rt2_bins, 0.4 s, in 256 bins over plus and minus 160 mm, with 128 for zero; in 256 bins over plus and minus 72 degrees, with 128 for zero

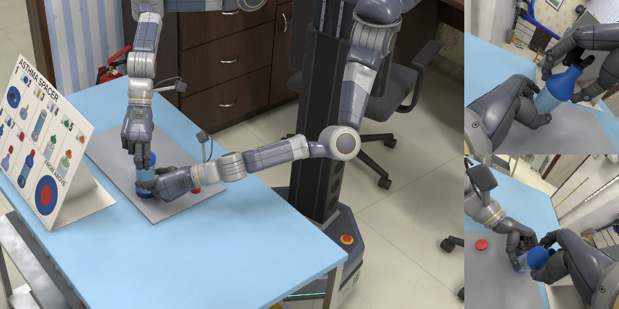R 641 -111 127, 1 -2 -100, 79 61 0, 51, tips 15 13 124, 24 79 125, 7 80 125, -10 40 62, -21 39 56. L 642 -108 59, 0 -92 -40, -100 0 0, 28, tips 14 -17 124, 14 -76 125, 6 -45 62, -10 -43 56, -22 -42 51. Base. Camera 1625 888 1251, -63 -46 -62, -61 79 4

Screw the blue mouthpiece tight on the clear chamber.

0 128 129 127 129 127 69 158 128 128 128 128 128 128 128 128 128 128 128 126 128 128 127 128 128 128 128 128 128 220 128 128 128 128 128 128 128 128 128 128 128 128 128 128 128 128 128 128
